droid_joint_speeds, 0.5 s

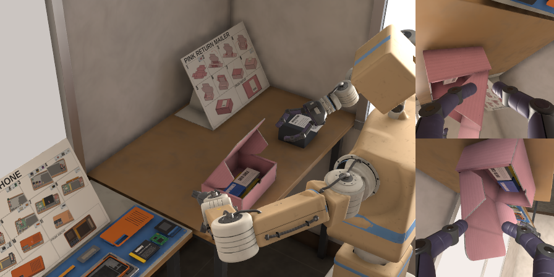R joints 102 63 -123 136 -6 -23 -20, 411 -139 993, 57 67 -48, -82 51 -26, 44, tips 0 -30 146, 0 30 146. L joints 95 69 -121 119 -7 -6 -33, 455 223 934, 56 -62 -54, 82 47 32, 20, tips 0 18 146, 0 -18 146. Torso joints 480. Base. Camera -371 1386 2135, 48 -67 -57, -81 -58 0

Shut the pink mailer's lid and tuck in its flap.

[0.51, -0.05, 0.15, 0.01, -0.45, 0.46, -0.60, 0.65, 0.000, 0.000, 0.000, 0.000, 0.000, 0.000, 0.30, -0.55, -0.08, -0.72, -0.37, 0.64, -1.38, 0.84, 0.000, 0.000, 0.000, 0.000, 0.000, 0.000, -0.010, 0.000, 0.000, 0.000]
